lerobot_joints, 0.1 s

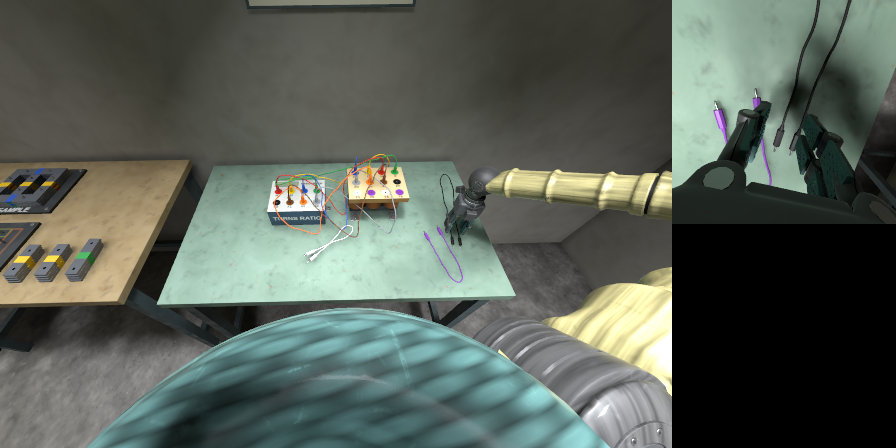R joints 132 84 17 108 84 60 48, 534 -614 54, 0 0 -100, -42 -91 0, 44. Torso joints 790. Base. Head -16 53. Camera 122 -29 810, 58 -16 -80, -28 -96 -1
{"j1.pos": 132.0, "j2.pos": 84.1, "j3.pos": 17.4, "j4.pos": 108.1, "j5.pos": 83.7, "j6.pos": 59.6, "j7.pos": 48.2, "grip.pos": 40, "t1.pos": 789.7, "forward.pos": 0.0, "left.pos": 0.0, "turn_left.pos": 0.0, "pan.pos": -16.0, "tilt.pos": 53.0}

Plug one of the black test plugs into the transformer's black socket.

{"j1.pos": 131.8, "j2.pos": 84.2, "j3.pos": 17.4, "j4.pos": 107.8, "j5.pos": 84.0, "j6.pos": 59.4, "j7.pos": 47.7, "grip.pos": 40, "t1.pos": 789.7, "forward.pos": 0.1, "left.pos": 0.0, "turn_left.pos": 0.0, "pan.pos": -15.9, "tilt.pos": 52.9}
